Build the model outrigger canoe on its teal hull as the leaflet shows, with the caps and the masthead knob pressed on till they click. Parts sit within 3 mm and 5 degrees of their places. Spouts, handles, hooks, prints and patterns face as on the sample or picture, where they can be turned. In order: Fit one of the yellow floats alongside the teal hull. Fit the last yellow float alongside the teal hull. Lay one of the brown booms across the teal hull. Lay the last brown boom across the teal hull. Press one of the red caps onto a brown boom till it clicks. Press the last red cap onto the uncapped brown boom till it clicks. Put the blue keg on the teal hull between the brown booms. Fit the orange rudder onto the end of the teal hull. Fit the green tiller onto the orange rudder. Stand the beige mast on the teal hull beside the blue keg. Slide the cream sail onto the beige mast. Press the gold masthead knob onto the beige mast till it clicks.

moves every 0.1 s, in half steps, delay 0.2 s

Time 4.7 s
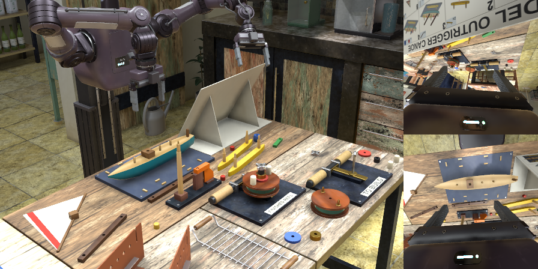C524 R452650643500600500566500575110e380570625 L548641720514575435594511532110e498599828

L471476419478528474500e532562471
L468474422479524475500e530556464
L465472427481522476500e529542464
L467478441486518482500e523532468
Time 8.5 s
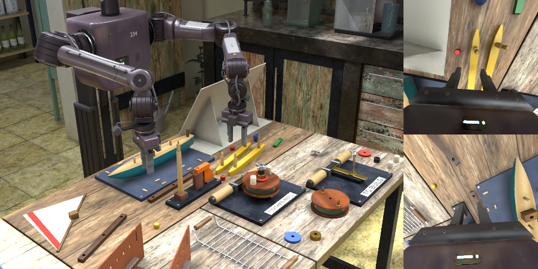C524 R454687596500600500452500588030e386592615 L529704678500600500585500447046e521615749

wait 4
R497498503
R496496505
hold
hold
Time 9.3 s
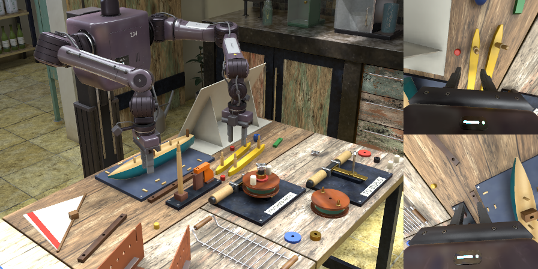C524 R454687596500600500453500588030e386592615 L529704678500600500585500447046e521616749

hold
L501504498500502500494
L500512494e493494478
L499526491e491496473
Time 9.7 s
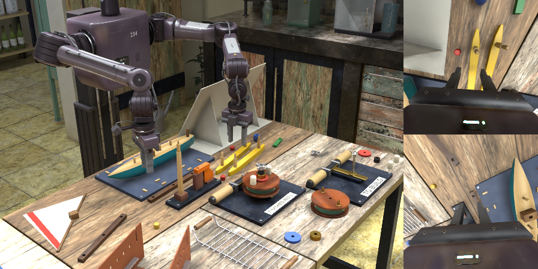C524 R453687597500600500453500588030e385592615 L529704678500600500585500447046e521616749

R499500502 L502534490e489500472
L500538496e491502473
L501534498
L499524502
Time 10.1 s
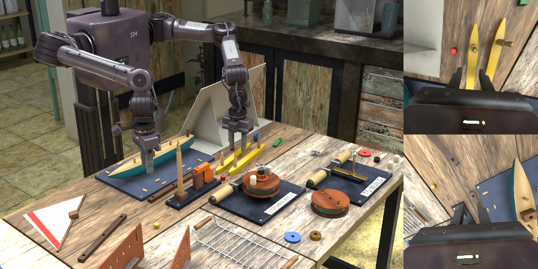C524 R454687596500600500453500588030e385592615 L529712676500600500585500447040e519615744

L499514504
hold
L499500502
L499500502500500500461
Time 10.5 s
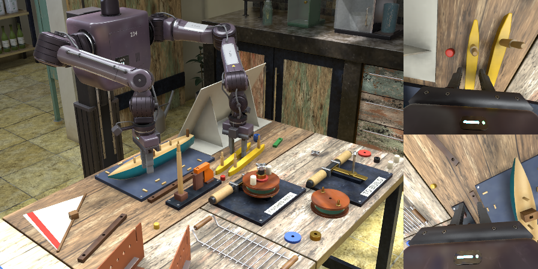C524 R454687597500600500453500588030e385591615 L529715675500600500585500447040e519616743

hold
hold
hold
hold
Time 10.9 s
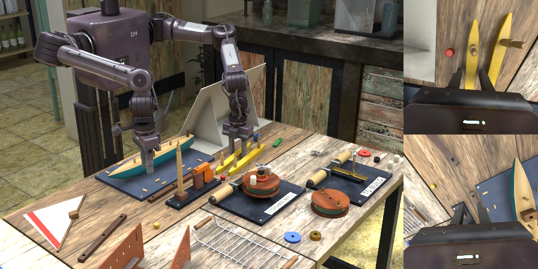C524 R454687597500600500453500588030e385591615 L530716675500600500585500447040e519617743

hold
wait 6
L499496504
hold
hold
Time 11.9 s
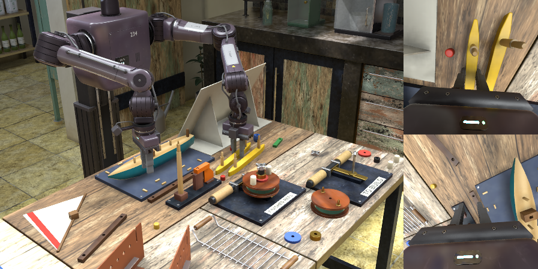C524 R454687597500600500453500588030e385591615 L530716675500600500585500447023e519617743

hold
L501492503
L499484502
L492470499
L484460496
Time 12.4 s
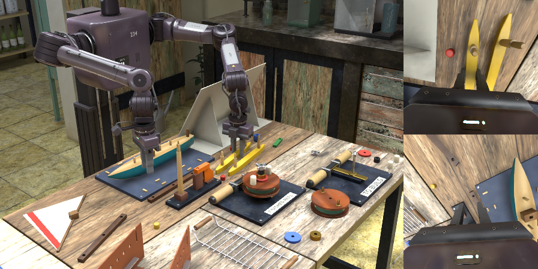C524 R454687597500600500453500588030e385591615 L530715675500600500585500447023e519616743

L470448489500504500500e496464488
L453440478500506500500e491450479
L437436470500506500500e481448465
L424436463500506500500e475452459
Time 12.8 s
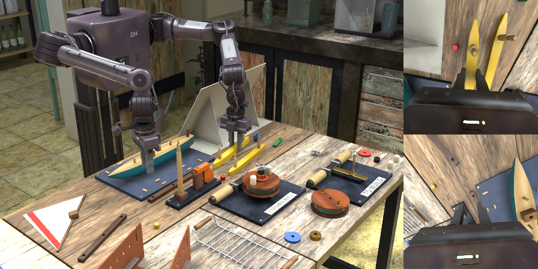C524 R454687597500600500453500588030e385592615 L526707674500600500584500446023e519611743

L419438461500508500500e468446456
L417438460500508500500e460442453
L416438462500508500500e457448454
L414442468499506502500e458458459
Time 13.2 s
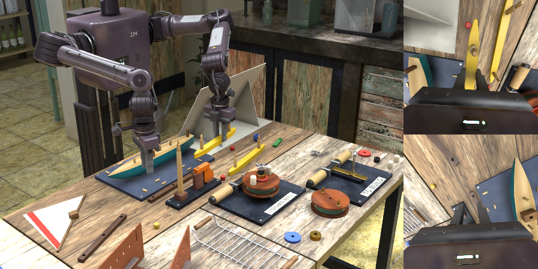C524 R454687596500600500453500588030e385592615 L508691664500600500581500441023e512595733

L412450478499506502500e460462466
L408462489e464468471
L402474504500504500500
L397484517e475484482
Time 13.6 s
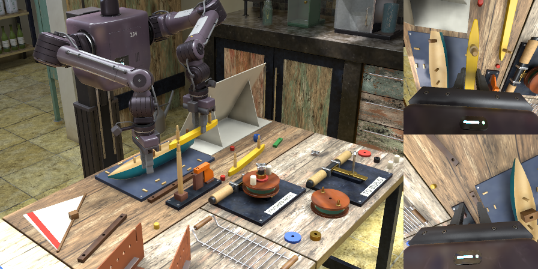C524 R453687596500600500453500588030e386591615 L489680657500600500578500437023e504586726

L396494527e472480483
L394500531e474488479
L397506530e478504474
L403514530e476514472
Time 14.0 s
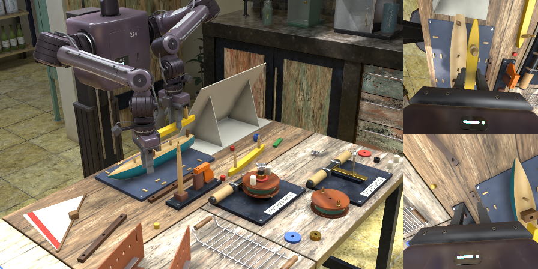C524 R454687597500600500453500588030e386592615 L470677660501600500577500436023e499583724

L419532529499502502500e479524471
L433552530e482534470
L451572529e486544469
L464588527e492562471
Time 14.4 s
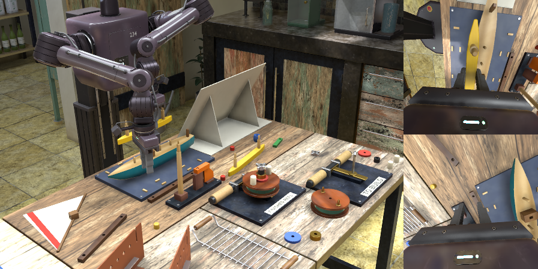C524 R453687596500600500453500588030e386592615 L447683667500600500576500435023e493587716

L476586525e494564476
L481572523
L485550516
L489532511
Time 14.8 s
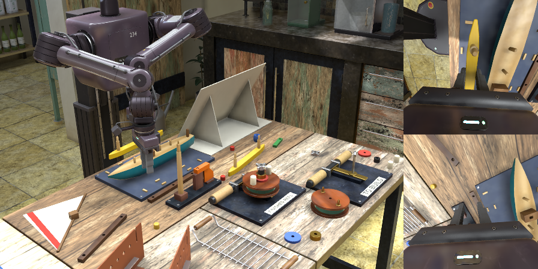C524 R454687596500600500453500588030e386592615 L440699671500600500576500435023e492597712

L495514507
hold
L501498503
hold
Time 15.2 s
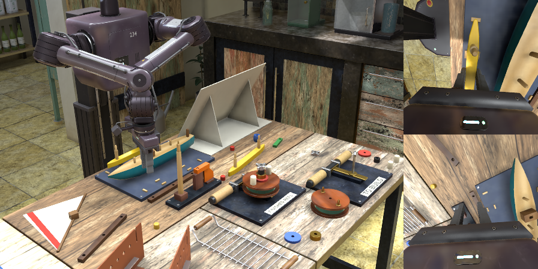C524 R453687597500600500453500588030e386592615 L437707673500600500576500435023e491602710

hold
L501500503500502500500
L501504503
L500508504501502498500
L500510504
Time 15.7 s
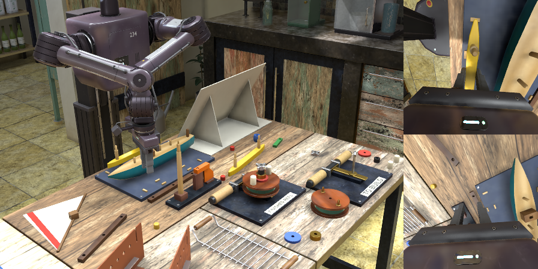C524 R454687597500600500453500588030e386592615 L438708673500600500576500435023e491602710

L499510502
L499508502
L499508502
L499510502
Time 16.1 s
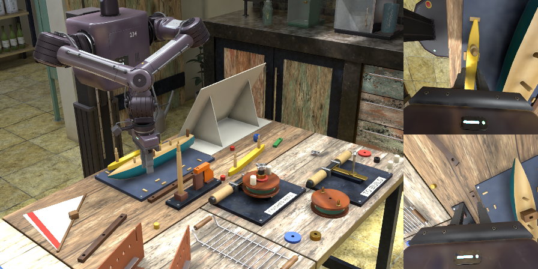C524 R454687596500600500453500588030e386592615 L438710673501600501575500434023e490603709

L500510504
L499498502500500500500
L500498504
L501498503
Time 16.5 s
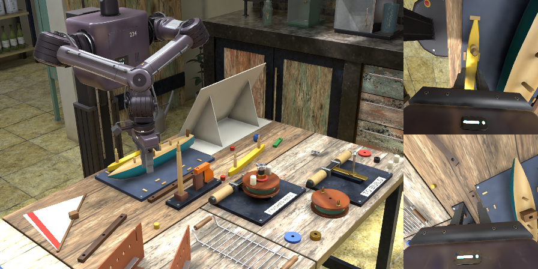C524 R453687597500600500453500588030e386592615 L438711673501600500575499434023e490604709

hold
hold
hold
L498500506
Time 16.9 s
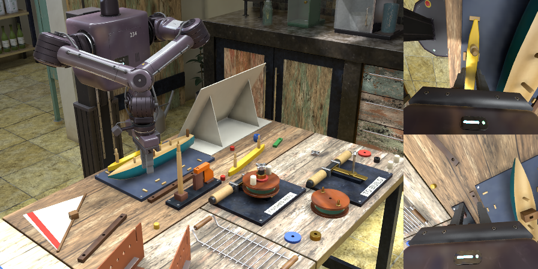C524 R454687596500600500453500588030e386592615 L438711673501600500575500434023e490604709

L495502507499500502500
L495502507
hold
L499500504
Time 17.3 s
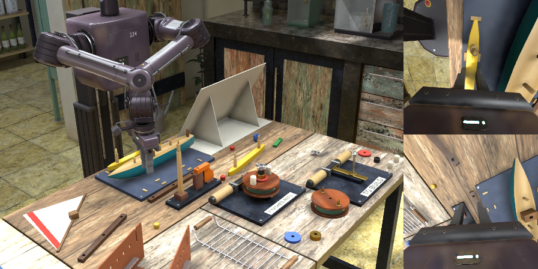C524 R454687596500600500453500588030e386592615 L438711674500600500575500434023e491604709

L501500503
L502500501
L504500500
L504500500
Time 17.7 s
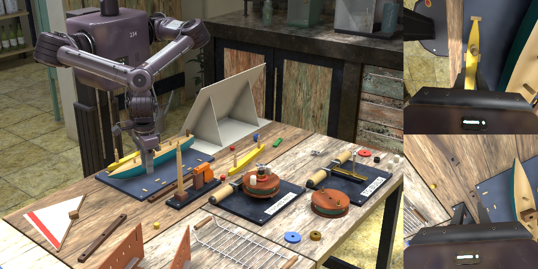C524 R453687597500600500453500588030e386592615 L438711674500600500575500434023e491605709

hold
L499500502
L499500504
L499504504
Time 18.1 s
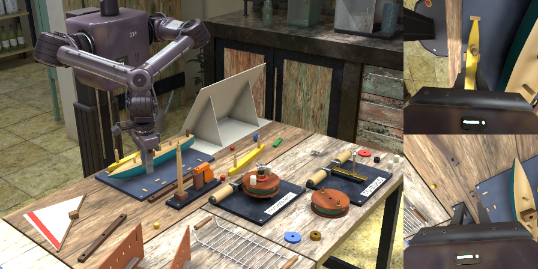C524 R453687597500600500453500588030e386592615 L438712673500600500575500434023e491605709

L499506504
hold
hold
hold
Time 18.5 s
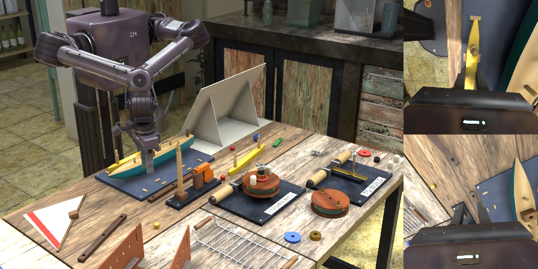C524 R454687597500600500453500588030e386592615 L438712674500600500575500434023e490605709

hold
hold
L499500504500500500514
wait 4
L501498503
hold
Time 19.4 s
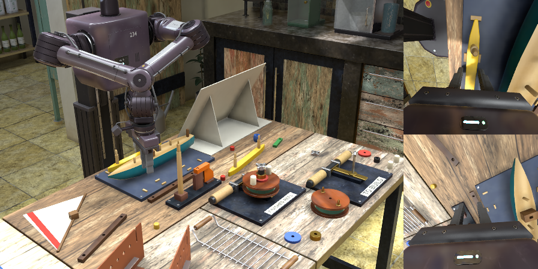C524 R454687597500600500453500588030e386592615 L438712674500600500575500434037e490605709

hold
L499498502
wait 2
L499492502
L501482503500500500509
L503470503
L506456502
L518440498
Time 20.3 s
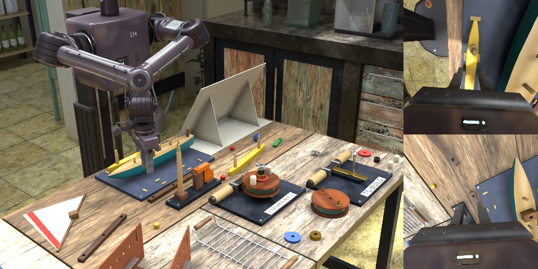C524 R454687596500600500453500588030e386592615 L438710674500600501575500434037e491603710

L527428495e521452525
L541418492500498500500e526446533
L553412490500496500500e529448541
L563412487500496500500e528452545
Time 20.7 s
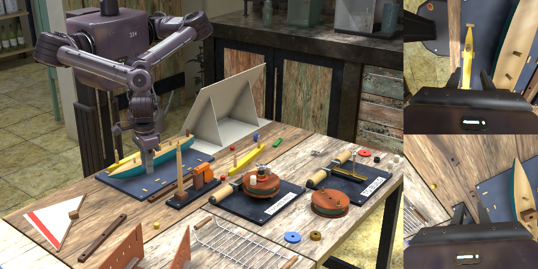C524 R454687597500600500453500588030e386591615 L443696673500600500575500434046e496594715

L568418485e517442545
L575434481500496500500e508440541
L584452476e507460533
L594472471500498500500e511484523
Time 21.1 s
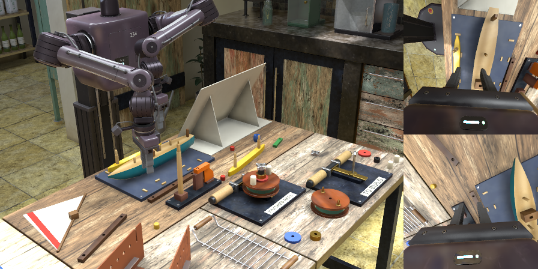C524 R454687597500600500453500588030e386592615 L457677669500600500577500436046e500581725

L601488470500496500500e510498512
L603506477e512508509
L604520486498496499500e515516506
L601532498e521526508
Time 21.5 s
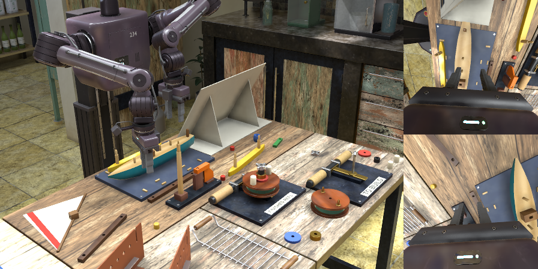C524 R454687596500600500453500588030e386592615 L478673662499600500579501438046e503579730

L599542509498496499500e526534510
L597550520e527536512
L596552523501496498500e524536511
L596554523e521538508
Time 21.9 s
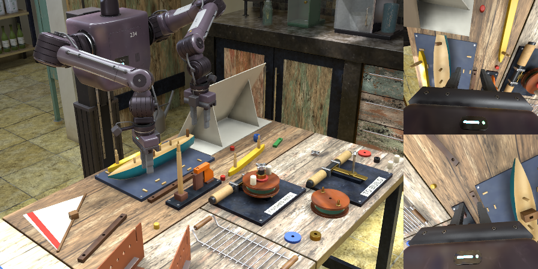C524 R454687597500600500453500588030e386592615 L500681662499600500580500440046e508585733

L596554523498498499500e518538504
L596554523498496499500e516542504
L594552523e515556499
L584546521500498500500e512558496
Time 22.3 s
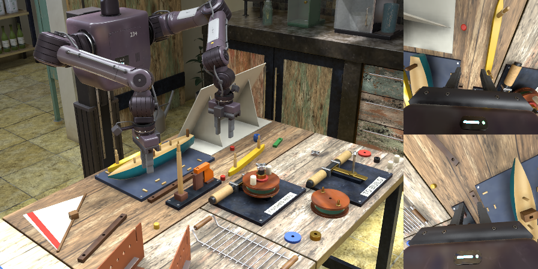C524 R454687596500600500453500588030e385592615 L522693667499600500581500442046e513593736

L570540518500498500500e508556495
L548528514498498499500e504542495
L530518511e497526490
L513506505e495512490
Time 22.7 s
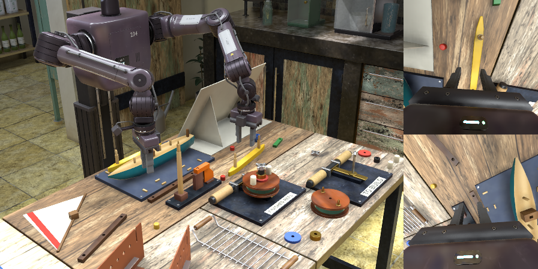C524 R454687597500600500453500588030e385592615 L539703671499600500583501444046e515604736

Le496508492
hold
hold
hold
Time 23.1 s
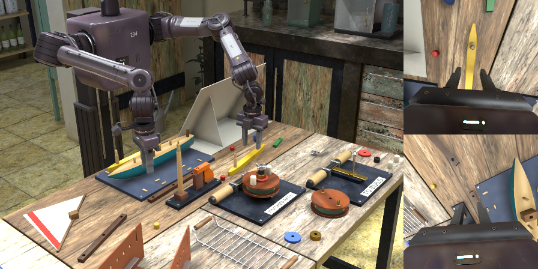C524 R453687597500600500453500588030e385592615 L542705671499600499583500444046e515605736

L499506504
L496514505501498498500
L496526505
L497534503
L499536504
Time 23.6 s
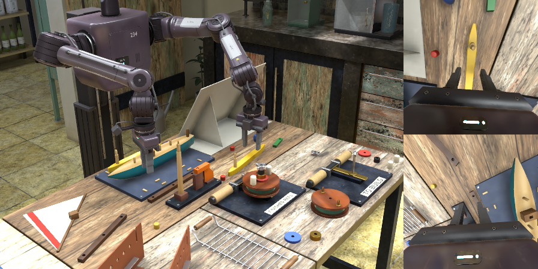C524 R454687597500600500453500588030e385592615 L542707671500600500583500444046e515607735

L499532504
L499522504
L499512504
L499504504500500500500
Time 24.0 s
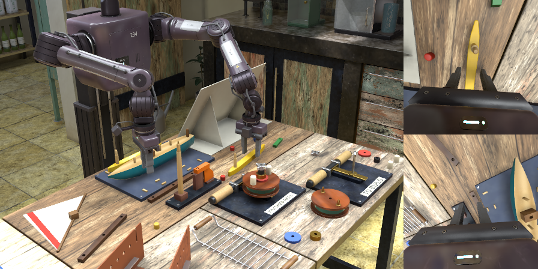C524 R454687597500600500453500588030e385592615 L542715671500600500583500445046e515612734

hold
hold
L499498504500500500460
L499498504500500500460
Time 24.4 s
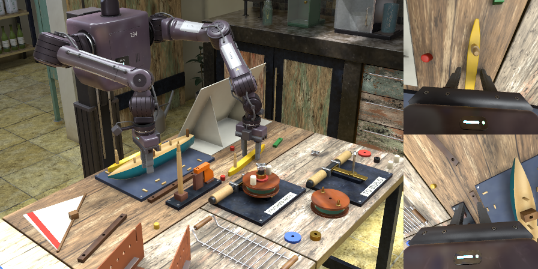C524 R454687597500600500453500588030e385592615 L542716672500600500583500445046e514612734

L499498502500500500460
hold
L499498504
L499498504500500500466
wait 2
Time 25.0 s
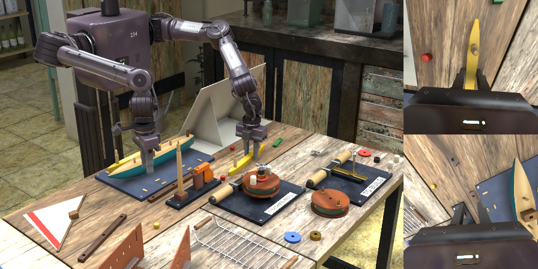C524 R454687596500600500453500588030e385592615 L542716671500600500583500444023e514612733

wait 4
L499492504
L499482504
L495466502
L487452500500502500500
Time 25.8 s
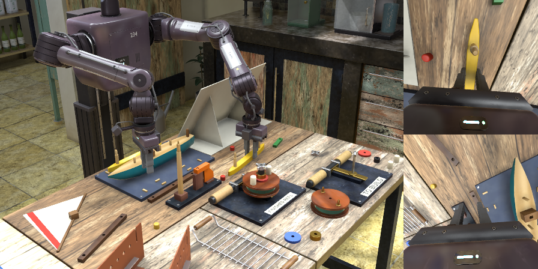C524 R454687597500600500453500588030e385592615 L542714671500600500583500444023e515611734

L475438493
L463424486500504500500
L451414482500506500500
L444412479500508500500e485448490
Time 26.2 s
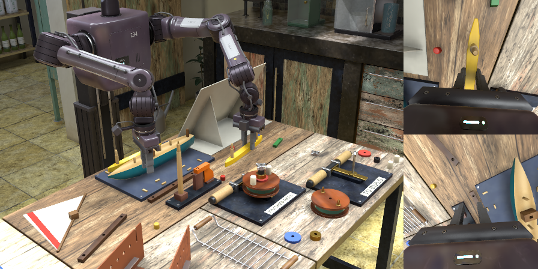C524 R454687597500600500453500588030e385592615 L538704670500600500582500443023e515606735

L436424476500506500500
L433440475502506501500
L430470471500506500500
L426498470500504500500
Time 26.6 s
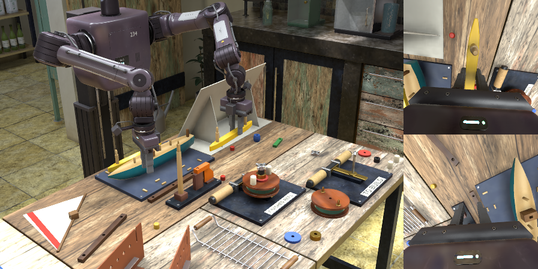C524 R454687597500600500453500588030e385591615 L525686664501600500580500439023e513595735

L420528468499504502500
L415548466
L411556464
L410554462500502500500e457536443
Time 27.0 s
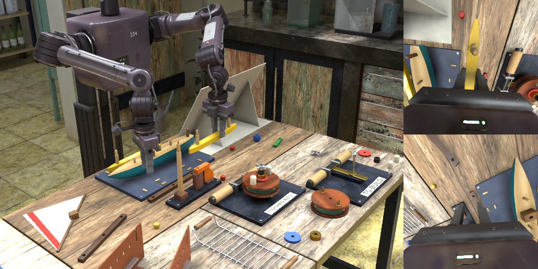C524 R454687596500600500453500588030e386592615 L509688656500600500577500437023e509595729

L410552462e449532442
L411548464498502499500
L422542469498502499500
L435534473
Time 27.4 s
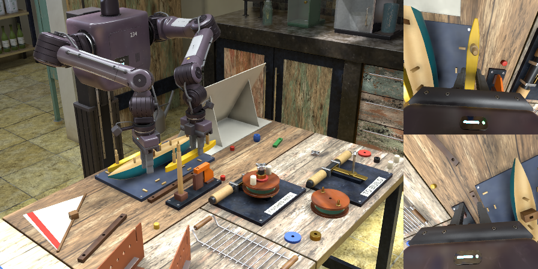C524 R453687596500600500453500588030e385592615 L489700647500600501577500436023e500602717

L453526482499502502500
L469516491
L486506497
L495500502
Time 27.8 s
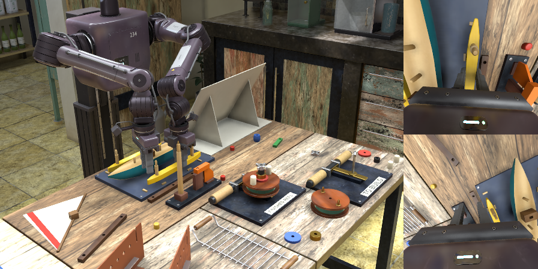C524 R454687596500600500453500588030e386592615 L476708641500600501576500435023e490609709

hold
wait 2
L500500504
L501504503
L501508503499502497500
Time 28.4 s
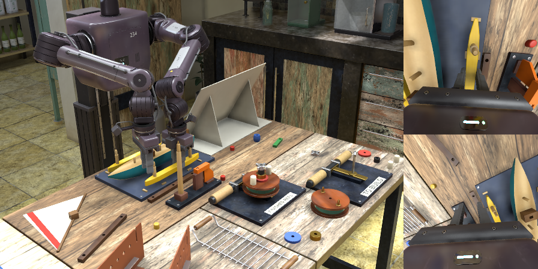C524 R454687596500600500453500588030e386592615 L475708641500600500576500435023e490610708

L499508504
L499508504500500500500
L500510504
L501510503
